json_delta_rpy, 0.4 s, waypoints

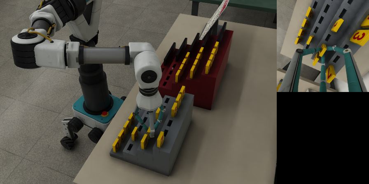R 624 -371 920, 0 0 -100, 99 15 0, 16, tips 0 -11 200, 14 9 199, -14 9 200. Base. Camera 985 -941 1772, -41 59 -70, 85 53 -5

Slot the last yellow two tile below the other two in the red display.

{"arm": {"position": {"x": -2.3, "y": 6.1, "z": 41.8}, "grip": 0.01, "thumb": {"thumb_x": 0.0, "thumb_y": 8.8, "thumb_z": -3.2}, "index": {"index_x": -1.5, "index_y": -7.7, "index_z": -1.2}, "middle": {"middle_x": 1.5, "middle_y": -7.7, "middle_z": -1.7}}, "base": {"forward": 0.0, "left": -0.2, "turn_left": 0.0}}
